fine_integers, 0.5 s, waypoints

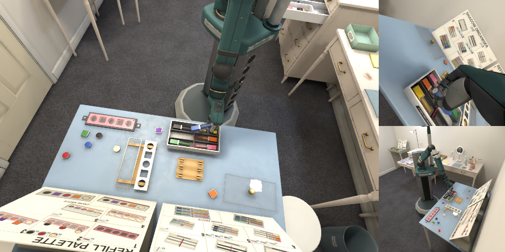R 436 355 889, 14 -11 -98, 56 83 -1, 16, tips 15 31 124, 20 61 125, 4 62 125. Base. Camera 790 572 1599, -35 -33 -88, -79 61 9
43636,35527,88854,8639,28456,-926,1581,1511,3063,12429,2049,6081,12546,390,6209,12487,0,0,0

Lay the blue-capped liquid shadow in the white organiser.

52046,32187,89178,11536,27901,-1022,134,1540,4081,12158,2024,5395,12346,447,5847,12432,-15,0,7
